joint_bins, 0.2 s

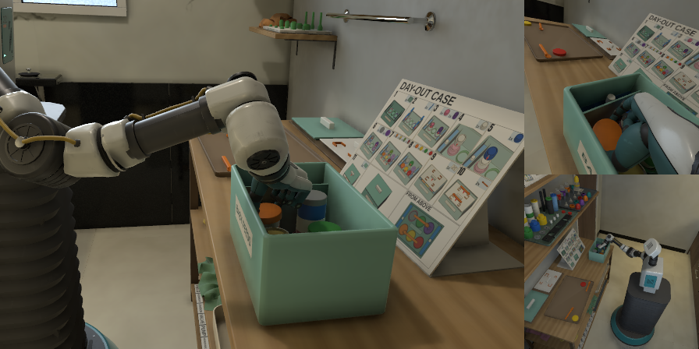R joints 43 39 70 76 -91 -33, 559 -389 860, -10 34 -94, 82 56 11, 34, tips 16 13 124, 15 78 125, 6 45 63, -10 42 56, -22 42 51. Torso joints 274. Base. Camera 358 -1092 1186, 24 91 -34, 97 -24 4

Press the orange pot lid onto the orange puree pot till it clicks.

136 121 124 110 116 132 48 128 128 128 128 128 128 128 128 128 128 128 128 128 128 128 128 128 128 128
